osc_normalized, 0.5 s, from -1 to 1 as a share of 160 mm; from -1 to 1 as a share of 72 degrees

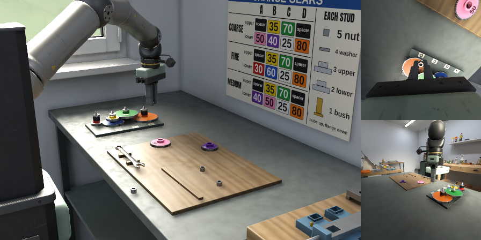R 437 -541 98, -1 0 -100, -49 87 0, 12. Base. Camera -875 54 506, 84 -45 -32, -48 -88 -1

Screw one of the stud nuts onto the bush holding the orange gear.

[0.358, 0.013, -0.039, 0.000, 0.001, 0.218, 1.00, 0.000, 0.000, 0.000]
